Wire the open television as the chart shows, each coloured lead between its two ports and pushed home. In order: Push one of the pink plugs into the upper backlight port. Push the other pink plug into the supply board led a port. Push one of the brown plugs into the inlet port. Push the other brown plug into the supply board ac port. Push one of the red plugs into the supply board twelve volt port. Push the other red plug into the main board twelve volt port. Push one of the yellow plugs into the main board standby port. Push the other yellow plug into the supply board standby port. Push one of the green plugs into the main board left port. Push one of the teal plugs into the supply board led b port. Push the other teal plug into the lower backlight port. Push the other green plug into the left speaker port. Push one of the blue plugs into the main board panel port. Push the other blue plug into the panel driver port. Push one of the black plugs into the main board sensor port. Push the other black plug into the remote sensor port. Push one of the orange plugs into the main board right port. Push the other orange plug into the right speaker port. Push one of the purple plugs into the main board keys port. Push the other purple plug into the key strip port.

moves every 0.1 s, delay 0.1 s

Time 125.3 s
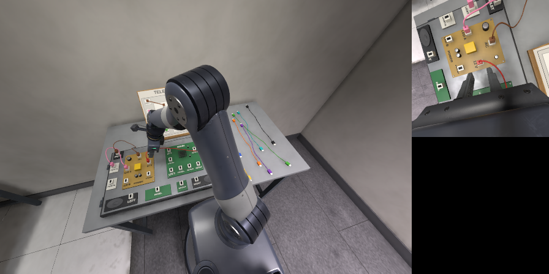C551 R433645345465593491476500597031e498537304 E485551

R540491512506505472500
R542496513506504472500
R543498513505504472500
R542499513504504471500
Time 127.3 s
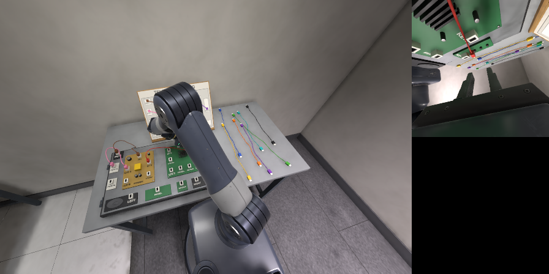C551 R492648363582557504495500600031e485553319 E485551

R475485498
R471483498
R477487498
R489493499
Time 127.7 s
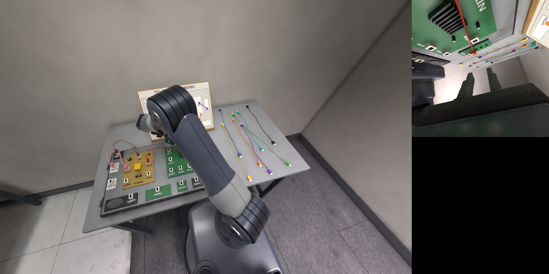C551 R481642363582557504495500600031e482554316 E485551

R497497500
R500499500
hold
hold
R511501498500500500504
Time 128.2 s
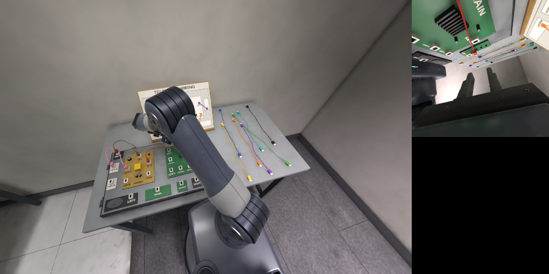C551 R479641362582557504495500600031e480555316 E485551

R522503496
R534505495
R539506493
R530504495
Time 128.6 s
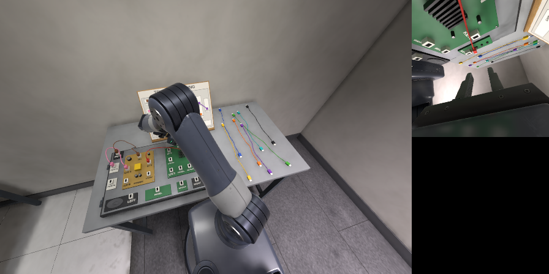C551 R487642361582557504495500600035e484551316 E485551

R515502497
R506500499
hold
hold
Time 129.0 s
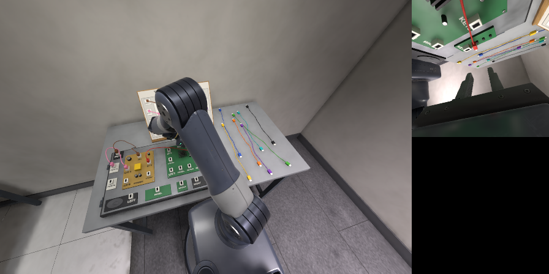C551 R496644360582557504495500600035e488549316 E485551

hold
R503514499500501505490
R506529499500501509500
R506534500500501511500
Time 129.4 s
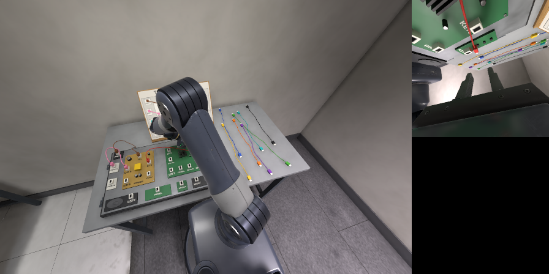C551 R496648360579561503496500600031e488549316 E485551

R505533500500502511500
R503527500500501508500
R502521500
R501515499
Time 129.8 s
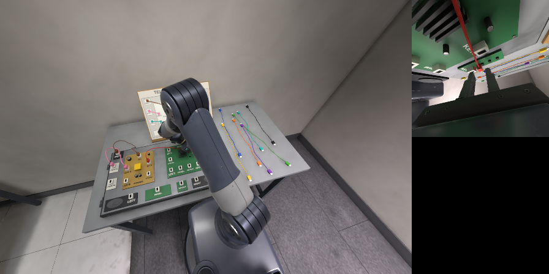C551 R498661360571570502497500600025e489551320 E485551

R501511499
hold
R501501500
R501499500500500501474
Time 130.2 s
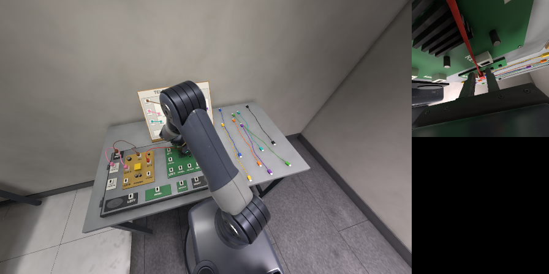C551 R498665360571571502497500600025e487554322 E485551

hold
hold
hold
hold
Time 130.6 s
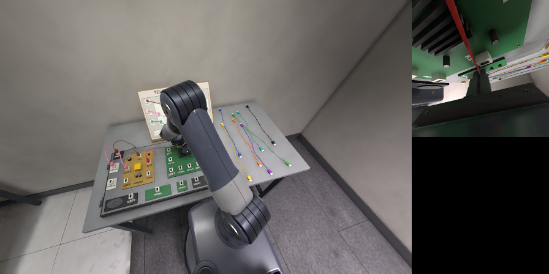C551 R498665360570571502497500600002e488554322 E485551

hold
hold
hold
R501491500
R500482503500499500500
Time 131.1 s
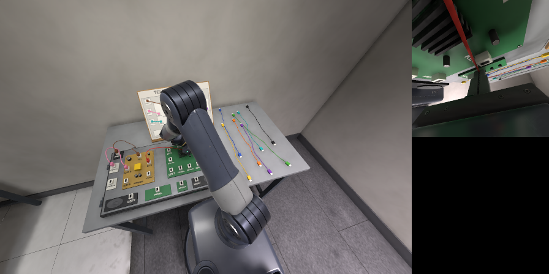C551 R498665360570571502497500600001e488554322 E485551

R496481513500497500500
R492486523500494500500
R490492530500492500500
R490498532500492500500
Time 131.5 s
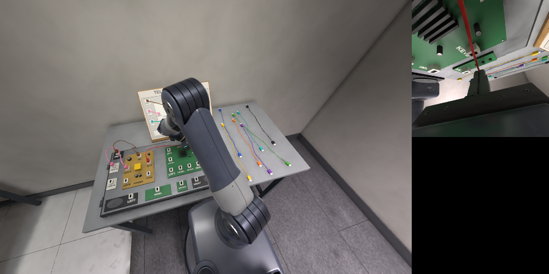C551 R496658366570571505492500600001e489552321 E485551

R490501532500492500500
R490503531501492500500
R493509523501493500500
R496514514500495500500
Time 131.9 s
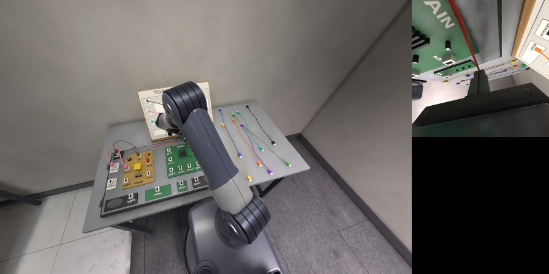C551 R491658380569571514480500598001e487557325 E485551

R499515506500497500500
R500514501
R500511499
R501507499500499500529
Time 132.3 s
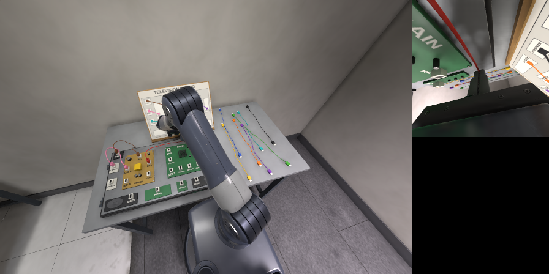C551 R490665384569571517476500597001e485562328 E485551

hold
hold
hold
hold
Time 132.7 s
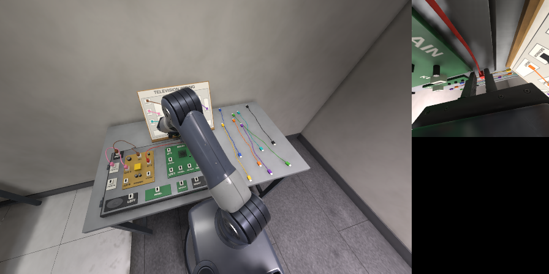C551 R490667384569571518475500597024e485563329 E485551

hold
hold
R501493500
R500485499
R495479498
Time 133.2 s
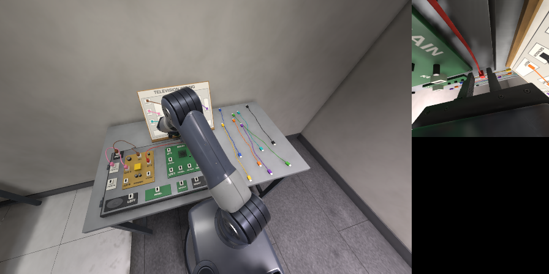C551 R490666384569571518475500597030e485562328 E485551

R490477496
R491482497
R495489498
R499494499
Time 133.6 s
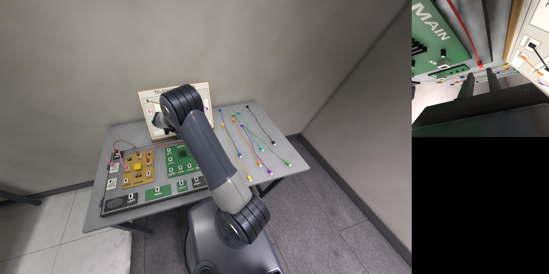C551 R486657383568571518475500597030e486558325 E485551

hold
hold
R501500499
hold
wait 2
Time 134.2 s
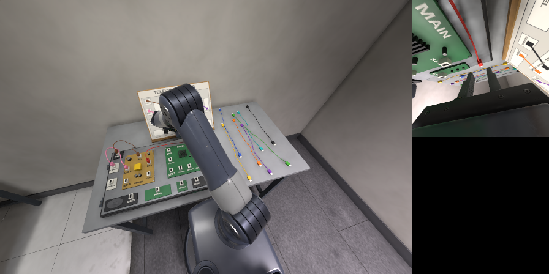C551 R486656383569571518475500597030e486558324 E485551

R501500499
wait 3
R512508502501500497500
R522518505502499494500
R521521505502499495500
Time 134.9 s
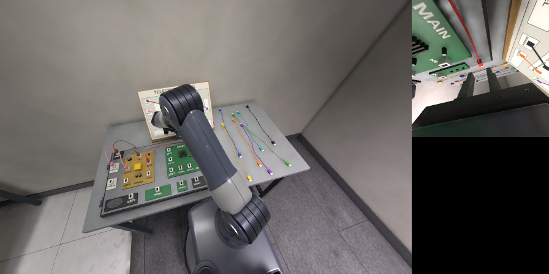C551 R487657383570569518475500597030e485559326 E485551

R515519503502499497500
R510516502501500498500
R506512501500500499500
R503506500
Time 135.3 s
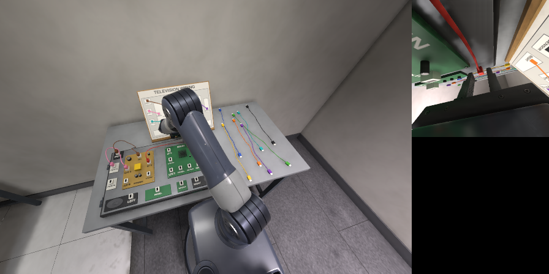C551 R494666385574564520474499597030e485564330 E485551

hold
R502501499500500500470
hold
hold
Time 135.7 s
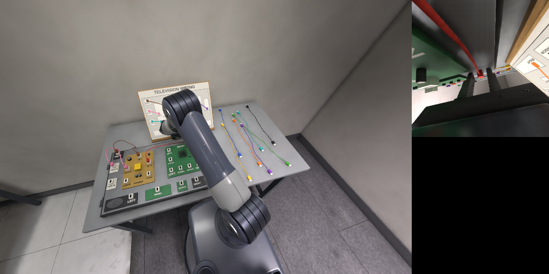C551 R495668385574564521474499597026e484565331 E485551

hold
hold
hold
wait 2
R501488499499500501500
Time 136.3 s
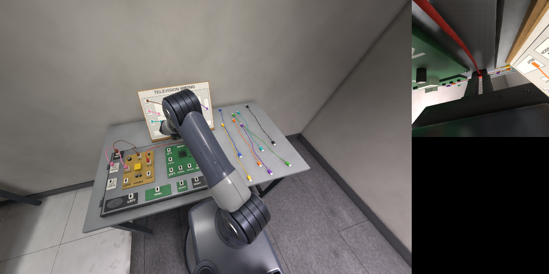C551 R495668385574564521474499596010e484565331 E485551

R500475499499498503500
R498467498497492509500
R495466496495485514500
R492471495493482517500
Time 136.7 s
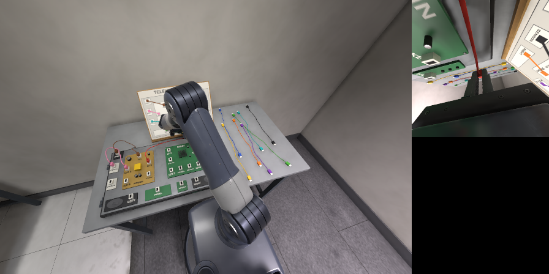C551 R494657385566571524465500594010e489556326 E485551

R488479493491481518500
R484486492489481517500
R481490490488481516500
R480494490488481515500
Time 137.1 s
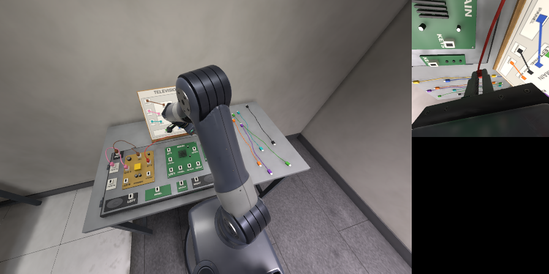C551 R487649382537588528440500580010e500541314 E485551

R478495489487480515500
R478496489485480514500
R478497489484481512500
R479498490483481511500
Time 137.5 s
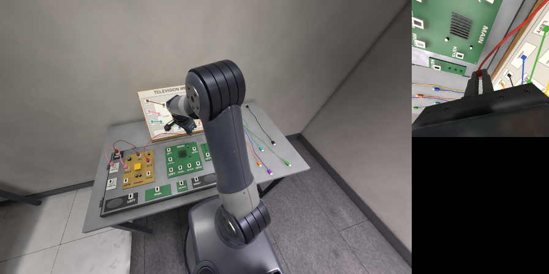C551 R477647377511598516419500559010e506537311 E485551

R479499489482480510500
R479500489482480508500
R479500488481480507500
R479500488481481506500
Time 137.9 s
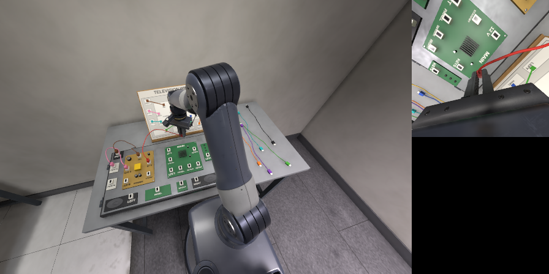C551 R468646372497599489405500532010e505541316 E485551

R479499489481481505500
R479499489480481503500
R480500489480481501500
R479501488481481500500
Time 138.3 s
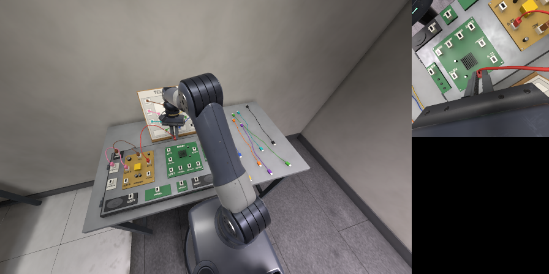C551 R458646368499592460400500503010e498551326 E485551

R479502488481482499500
R483511490485485498500
R487519492490490498500
R493518495495495499500
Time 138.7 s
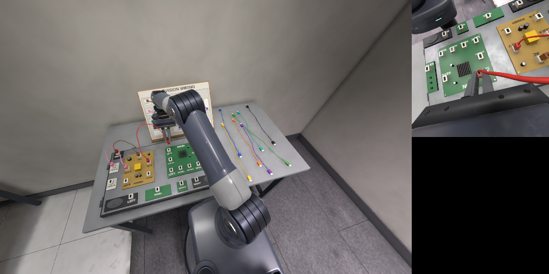C551 R450650363514579440403500478010e487568335 E485551

R499513498
hold
hold
hold
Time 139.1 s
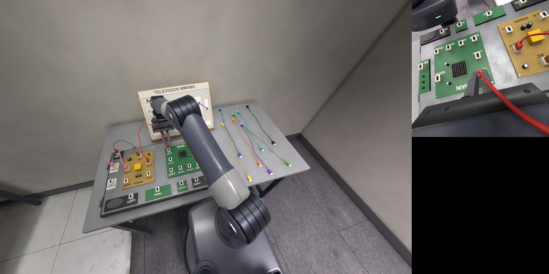C551 R448655363516577438403500475010e484574337 E485551

R501500499
hold
R501500499
R500504499
R500508498
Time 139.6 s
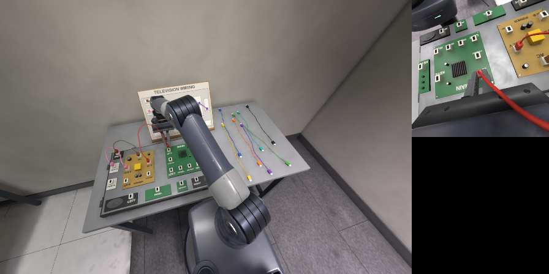C551 R448655362516577438403500475010e484574337 E485551

R500509498
R501507498500500500500
R501507499
R501508499
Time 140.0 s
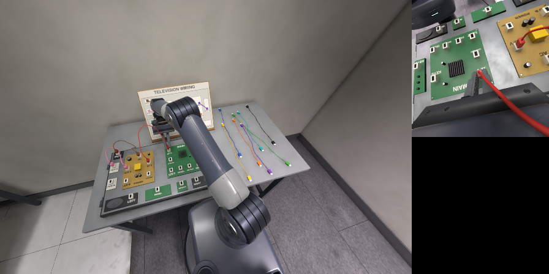C551 R448659362516577438403500475010e483576337 E485551

hold
hold
R501505499
R501504498
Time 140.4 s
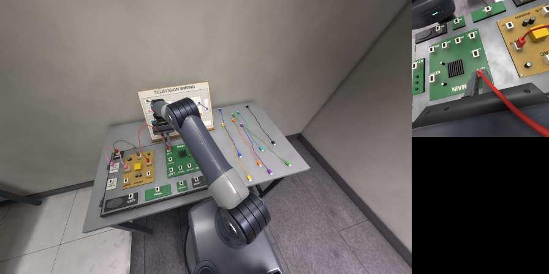C551 R448660362516576437403500475010e482577338 E485551

R502507497
R502509496
R502508497
R502508497
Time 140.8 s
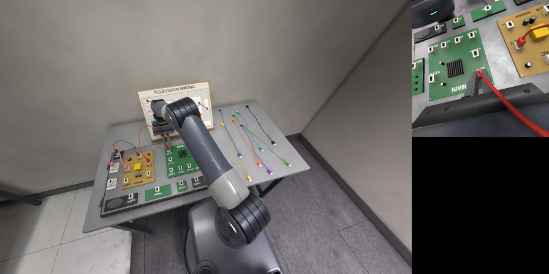C551 R448660362515577438403500475010e483577338 E485551

hold
hold
R502509497
R502511497
R502513496
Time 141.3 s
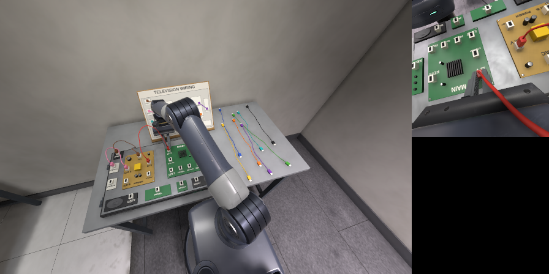C551 R448661362515577438403500475010e482577338 E485551

R502513496
hold
R502511496
R502506497
R501500499
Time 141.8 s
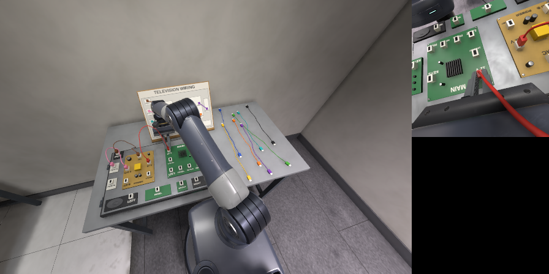C551 R448661362516577438403500475010e482578338 E485551

R501499499
hold
hold
R501499499500500500516
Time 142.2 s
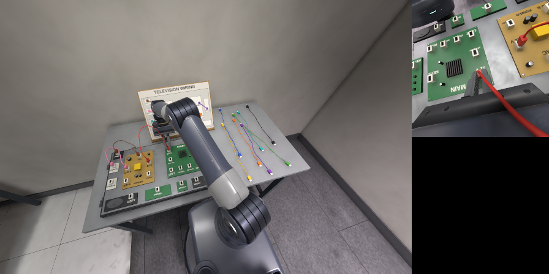C551 R448661362516577438403500475010e483577337 E485551

hold
hold
hold
R501496502503500501500
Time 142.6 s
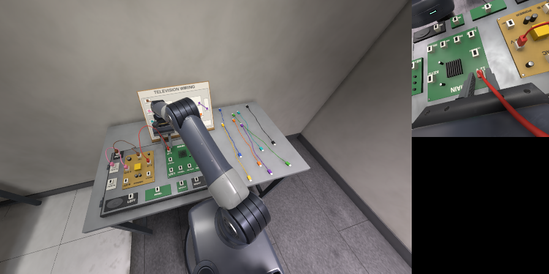C551 R448661362516577438403500475026e483577337 E485551

R500490506507500502500
R499485510511500503500
R498484513515500504500
R501482513517500504500
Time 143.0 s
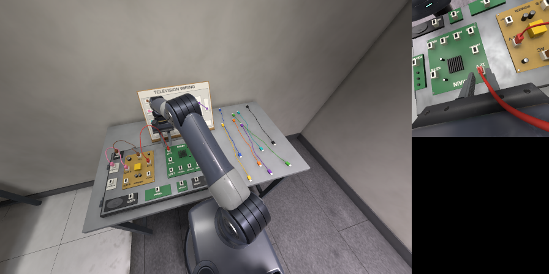C551 R447657365513584448403500475026e484572335 E485551

R508479511516500504500
R514470506513500503505
R517459500508502502500
R523456494505508499500
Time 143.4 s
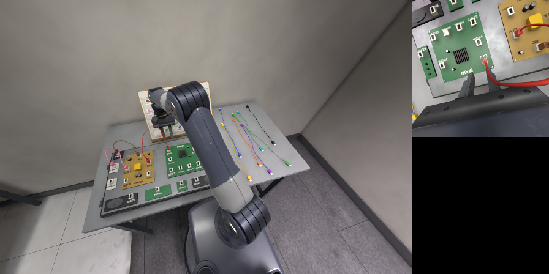C551 R451646369508594467403500476031e490557327 E485551

R534461490504516495500
R540472487503521492500
R540483487502524490500
R537491488501525488500
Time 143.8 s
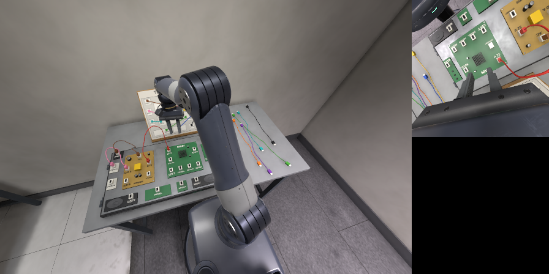C551 R465631365508595471400509502031e501543317 E485551

R535496490501524487500
R535498489501524487500
R536499489502524488500
R535499489502524488500
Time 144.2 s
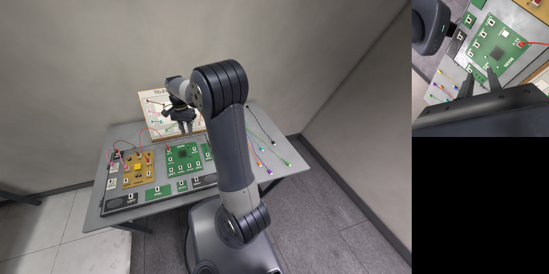C551 R481629360514594469411526538031e508538312 E485551

R535499489502525487500
R535500489502525487500
R534500489503524488500
R534499489503524488500
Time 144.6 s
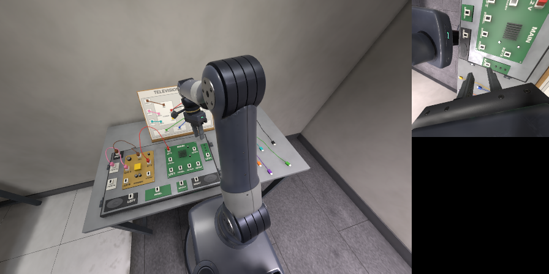C551 R496630356519592465439539569031e513535309 E485551

R534499489503524488500
R534500490503524487500
R533500490503524487500
R532499490503524488500
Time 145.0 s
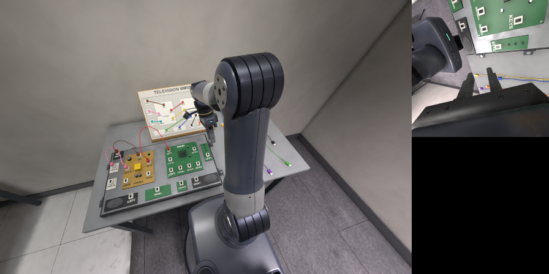C551 R510630351522590462476543587031e519532306 E485551

R532499490503524488500
R533500490503525487500
R532500490504524487500
R532500490504524487500
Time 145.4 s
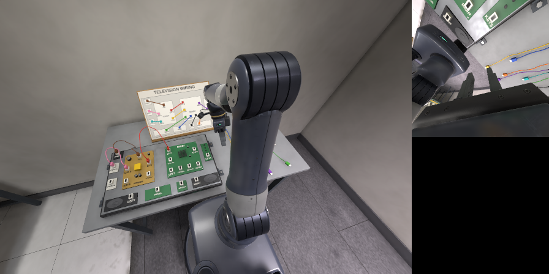C551 R525630347523588458518539590031e524531304 E485551

R531501490503524488500
R531503490502524487500
R531506490501524487500
R529510491500524486500
